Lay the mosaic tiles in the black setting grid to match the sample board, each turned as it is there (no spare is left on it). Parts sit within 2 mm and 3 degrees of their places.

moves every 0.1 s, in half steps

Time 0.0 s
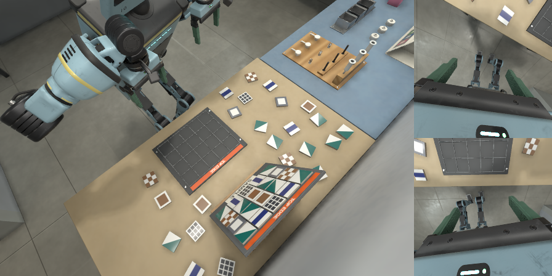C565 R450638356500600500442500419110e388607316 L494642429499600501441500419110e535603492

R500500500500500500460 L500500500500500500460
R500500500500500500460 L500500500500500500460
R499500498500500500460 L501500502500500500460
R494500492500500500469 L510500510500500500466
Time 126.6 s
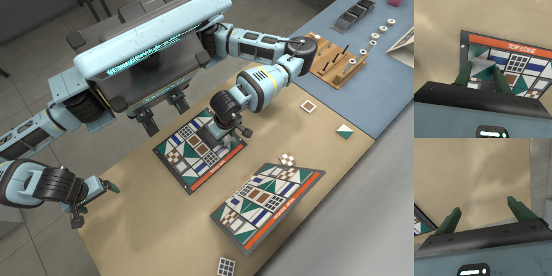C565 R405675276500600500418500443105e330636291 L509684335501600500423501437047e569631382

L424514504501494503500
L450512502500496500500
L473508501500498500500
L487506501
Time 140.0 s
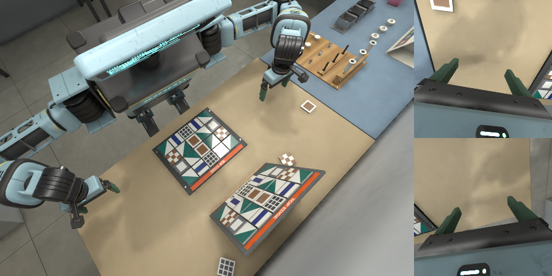C565 R405675276500600500418500443105e330636291 L557675381500600500418500443105e571636455

hold
hold
hold
hold
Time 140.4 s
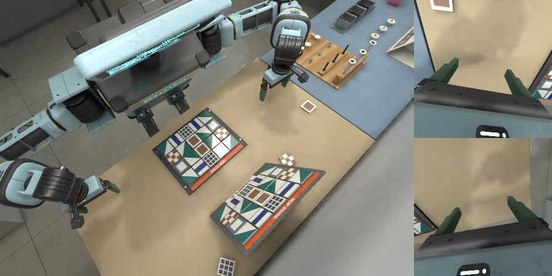C565 R405675276500600500418500443105e330636291 L557675381500600500418500443105e571636455

done
